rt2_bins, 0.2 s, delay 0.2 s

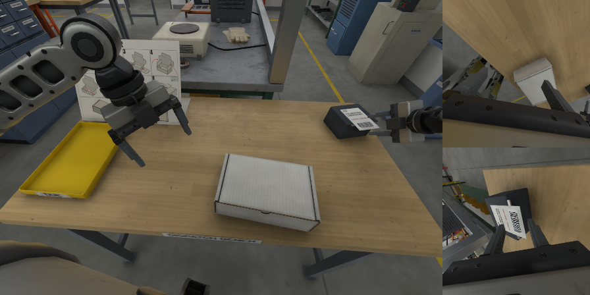R 690 -346 895, 63 30 -71, -64 -31 -70, 46. L 341 214 1004, 2 -26 -97, 80 -57 17, 110. Base. Head 16 49. Camera 116 21 1299, 64 18 -75, 27 -96 0

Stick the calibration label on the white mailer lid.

0 130 129 127 128 128 128 149 128 128 128 128 128 128 0 128 128 128 128 128
